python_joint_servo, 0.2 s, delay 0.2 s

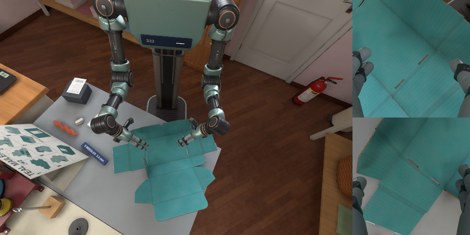R joints 19 -2 92 22 -113 -49, 500 -136 100, -5 38 -93, 53 79 29, 126, tips 0 -75 145, 12 74 147, -12 74 147. L joints 12 2 98 35 -112 -24, 455 131 93, -9 -51 -86, -82 53 -23, 112, tips 0 65 145, 12 -64 147, -12 -64 147. Torso joints 771. Base. Camera 755 36 914, -44 4 -90, -4 100 7
right.servo_j([0.339, -0.039, 1.612, 0.379, -1.968, -0.860])
right.gripper.move(0.126)
right.move_thumb(0.000, -0.075, 0.145)
right.move_index(0.012, 0.074, 0.147)
right.move_middle(-0.012, 0.074, 0.147)
left.servo_j([0.213, 0.038, 1.712, 0.617, -1.960, -0.416])
left.gripper.move(0.112)
left.move_thumb(0.000, 0.065, 0.145)
left.move_index(0.012, -0.064, 0.147)
left.move_middle(-0.012, -0.064, 0.147)
torso.move(0.771)
base.move(0.000, 0.000, 0.000)

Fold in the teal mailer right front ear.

right.servo_j([0.446, -0.100, 1.434, 0.099, -1.900, -1.359])
right.move_thumb(0.000, -0.074, 0.145)
left.servo_j([0.167, -0.043, 1.822, 0.165, -1.953, -0.862])
left.gripper.move(0.123)
left.move_thumb(0.000, 0.071, 0.145)
left.move_index(0.012, -0.070, 0.147)
left.move_middle(-0.012, -0.070, 0.147)
